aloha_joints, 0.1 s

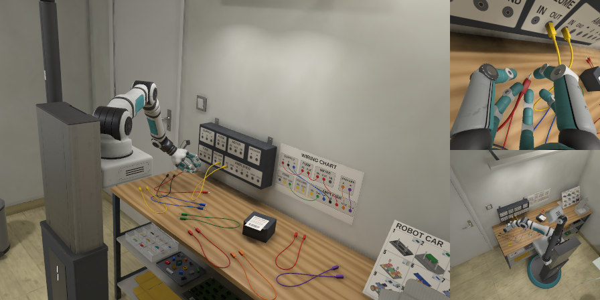R joints -39 76 68 109 -53 62, 693 268 886, 59 -50 -64, -77 -60 -24, 40, tips 0 -36 147, 35 -11 146, 22 30 147, 1 11 145, -6 -10 145. Torso joints 837. Base. Camera -545 -1134 1688, 68 65 -34, 71 -70 9
[-0.680, 1.328, 1.182, 1.899, -0.930, 1.079, 0.25, 0.000, -0.036, 0.147, 0.035, -0.011, 0.146, 0.022, 0.030, 0.147, 0.001, 0.011, 0.145, -0.006, -0.010, 0.145, 0.837, 0.000, 0.000, 0.000]

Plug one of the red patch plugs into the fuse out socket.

[-0.702, 1.218, 1.306, 1.844, -0.940, 1.112, 0.16, 0.000, -0.037, 0.147, 0.035, -0.011, 0.146, 0.022, 0.030, 0.147, -0.002, -0.001, 0.141, -0.002, 0.001, 0.141, 0.837, 0.000, 0.000, 0.000]
